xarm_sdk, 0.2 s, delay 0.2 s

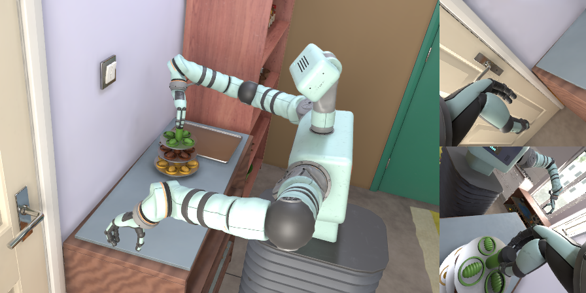R 541 -212 211, -1 0 -100, -38 92 0, 31, tips 12 17 105, 18 61 106, 3 59 105. L 441 421 196, 0 0 -100, -100 3 0, 45, tips 13 -10 105, 18 -68 106, 3 -68 106. Base. Camera 94 1142 948, 18 -85 -50, -95 -27 12
right.set_servo_cartesian([540.7, -212.4, 210.5, 179.8, -0.3, -157.5])
right.set_gripper_position(323)
right.move_thumb(12.1, 16.7, 104.5)
right.move_index(18.0, 60.6, 105.6)
right.move_middle(3.1, 59.2, 105.2)
left.set_servo_cartesian([440.5, 420.7, 196.4, -180.0, -0.1, -91.6])
left.set_gripper_position(478)
left.move_thumb(12.7, -10.4, 104.8)
left.move_index(18.2, -68.4, 105.7)
left.move_middle(3.4, -68.2, 105.6)
base.move(0.0, 0.0, 0.0)

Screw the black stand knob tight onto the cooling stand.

right.set_servo_cartesian([540.6, -212.2, 209.2, 180.1, -0.4, -195.5])
right.set_gripper_position(148)
right.move_thumb(13.1, 24.8, 103.5)
right.move_index(17.7, 54.8, 104.5)
right.move_middle(3.2, 57.7, 104.3)
left.set_servo_cartesian([440.8, 420.4, 196.4, -180.0, -0.1, -91.6])
left.set_gripper_position(485)
left.move_thumb(12.8, -10.5, 104.8)
left.move_index(18.2, -68.6, 105.8)
left.move_middle(3.5, -68.3, 105.5)
base.move(0.0, -0.1, 0.0)
